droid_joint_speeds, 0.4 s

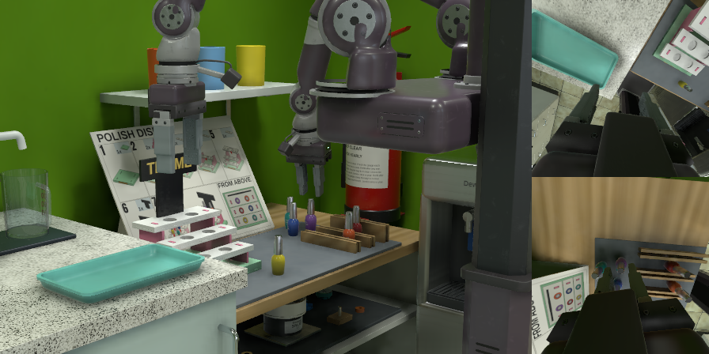R joints 2 54 30 78 -40 19 110, 483 -252 108, 6 -21 -98, -96 -26 0, 30. L joints 36 0 45 113 1 22 -20, 278 348 277, 0 0 -100, 30 -96 0, 73. Torso joints 852. Base. Camera -646 1193 493, 65 -74 -19, -75 -66 0

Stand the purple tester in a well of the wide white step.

[0.00, 0.05, 0.01, -0.05, -0.02, -0.01, 0.02, 0.68, 0.00, 0.00, 0.00, 0.00, 0.00, 0.00, 0.00, 0.22, 0.000, 0.000, 0.000, 0.000]
